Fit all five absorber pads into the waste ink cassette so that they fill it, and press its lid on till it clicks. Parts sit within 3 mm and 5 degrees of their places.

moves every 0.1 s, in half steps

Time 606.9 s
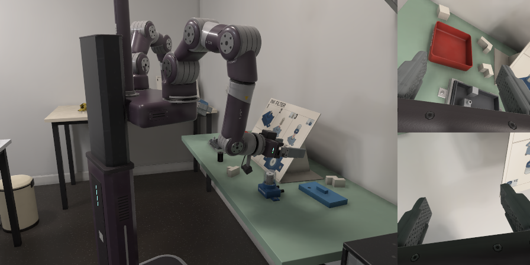C515 R576569485588521542459495591094e528490455 L515575664591541511527465410094e456485643

R497498501 L497498501
R499498502
R503496499498498503500
R506492499495496511500 L500500500
R508488498491494518500
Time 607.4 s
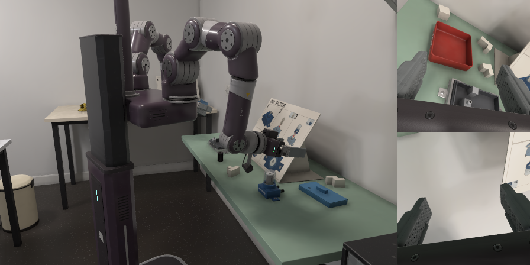C515 R577569484588523542458495590094e528486456 L515575664591541511527465410094e456485643

R512484496488494523500
R514478492485496528500
R515468488480500535500
R511456483476504537500
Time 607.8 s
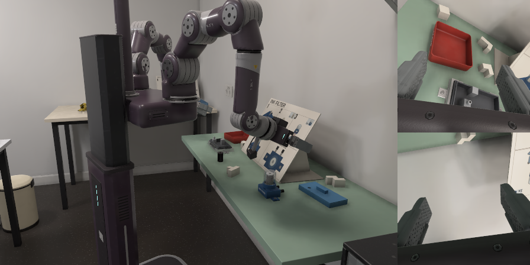C515 R580565483578547541456495590094e529469465 L516575664590541511527465410094e456485643

R504444474472512537500
R497432460468522536500
R488418433462538533500e433394597
R470406391458558528500e417410594
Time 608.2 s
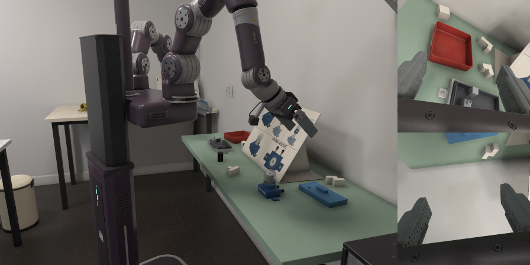C515 R580551473567573514472507596094e520446483 L516575664590541511527465410094e456485643

R440404353459578524500
R404416342469588523500
R379442366487586525500
R375462406502578523500e456482524
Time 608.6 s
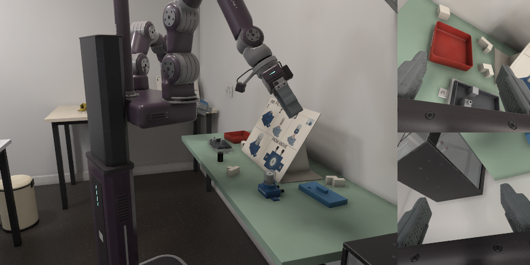C515 R564535447549580466521527594094e504435496 L515575664591541511527465410094e456485643

R385474446514568519500
R403482481524554515500
R424488504528544508500
R446490518528534504500
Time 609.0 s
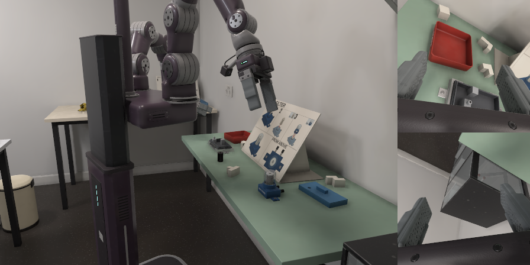C515 R540530438520591463561518577094e497431499 L515575664591541511527465410094e456485643

R463490521526524500500
R478492519521518497500
R490494512514512497500
R496496507507504500500
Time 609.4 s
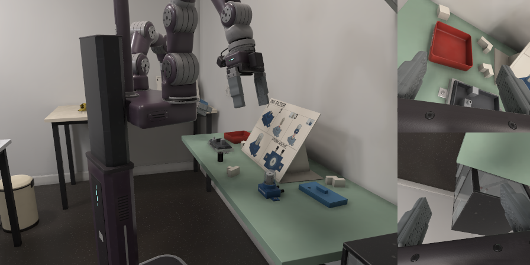C515 R535529443517595474572506569094e495430501 L515575664591541511527465410094e456485643

hold
hold
hold
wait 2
R498500496
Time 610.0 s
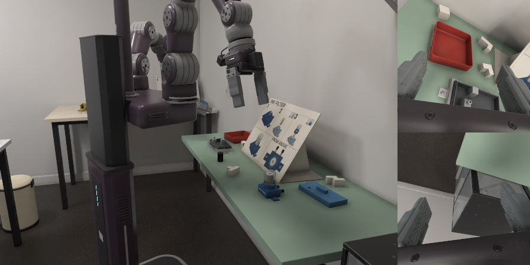C515 R535529443517596476572505569094e495430501 L515575664591541511527465410094e456485643

hold
hold
hold
R499498502
L506502506495494504500
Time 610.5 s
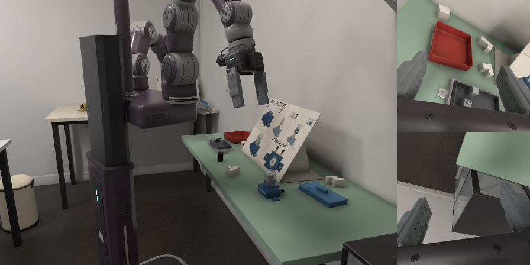C515 R535529443517596476572505569094e495430501 L515575664591541511527465410094e456485643

L517506518485484512500
L532508528475474520500
L544508528467460526500
L551500521456444529500
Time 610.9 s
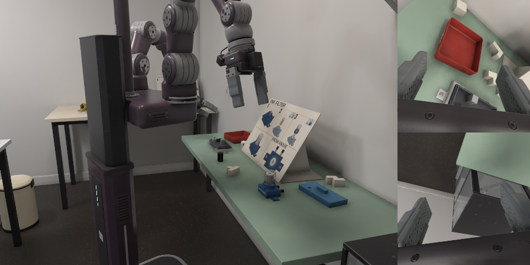C515 R535529443517596475572505569094e495430501 L522577669581555520548456424094e463480639

L553490503448432526500
L552480471443422523500
L547470437439418521500
L538466403437420517500
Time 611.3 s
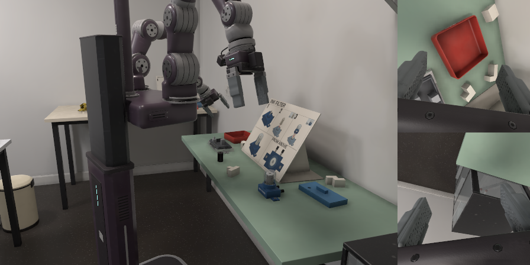C515 R535529443516596475572506569094e495430501 L533574664555578529584447484094e475468625

R498498499501500498500 L527466382441428515500
L520466380448438514500
L510472390456454513500
L505482418470470510500
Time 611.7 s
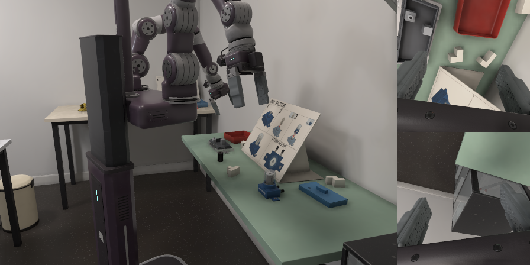C515 R535529443517595476572505569094e495430501 L537567640534592518582461542094e479459612

L502490456485486505500
hold
hold
hold
